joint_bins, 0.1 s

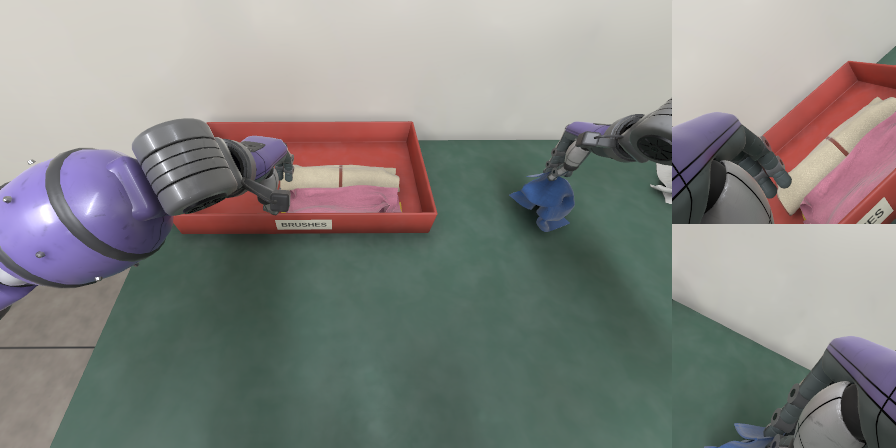R joints 109 72 -106 93 55 -40 53, 559 -422 149, 8 -1 -100, 98 -21 8, 0, tips 16 37 125, 22 49 125, 6 49 126, -13 47 121. L joints 66 44 -56 131 25 -84 56, 469 94 188, 17 -3 -98, -96 20 -17, 50, tips 15 -14 124, 21 -79 125, 4 -79 125, -13 -79 122. Torso joints 470. Base. Head 0 54. Camera 140 0 549, 59 0 -81, 0 -100 0

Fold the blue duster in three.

131 134 133 140 125 121 131 0 128 128 128 128 128 128 128 128 128 128 128 128 128 128 128 128 128 128 128 134 128 128 128 128 128 128 128 128 128 128 128 128 128 128 128 128 128 128
